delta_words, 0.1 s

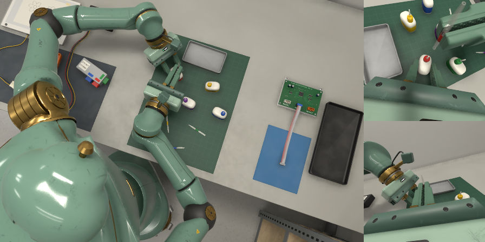R -22 869 325, 41 15 90, 91 -3 -41, 4. L -33 959 354, 37 79 -48, -78 -1 -62, 29. Camera 985, -1 98 19, 100 1 0

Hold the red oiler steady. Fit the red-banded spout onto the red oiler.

R left 4 down 5 away 5 tipaway 3 close 3 L close 4
